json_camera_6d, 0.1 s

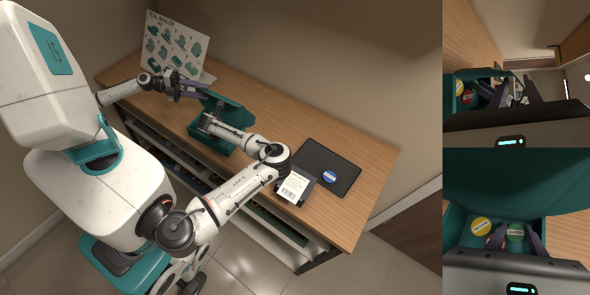R 37 -71 1100, 34 5 94, 83 45 -32, 51. L -62 -227 994, 98 18 -12, 2 -61 -79, 40. Base. Camera 1701, -2 -56 -83
{"right": {"position": [0.037, -0.071, 1.100], "rotation": [0.440, -0.892, -0.106, 0.832, 0.449, -0.324], "gripper": 0.051}, "left": {"position": [-0.062, -0.227, 0.994], "rotation": [0.219, -0.770, 0.600, 0.020, -0.611, -0.792], "gripper": 0.040}, "base": [0.000, 0.000, 0.000]}

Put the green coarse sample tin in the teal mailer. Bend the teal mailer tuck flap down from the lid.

{"right": {"position": [0.037, -0.071, 1.099], "rotation": [0.442, -0.891, -0.102, 0.832, 0.450, -0.324], "gripper": 0.061}, "left": {"position": [-0.091, -0.236, 0.996], "rotation": [0.227, -0.801, 0.554, -0.011, -0.571, -0.821], "gripper": 0.040}, "base": [0.000, 0.000, 0.000]}
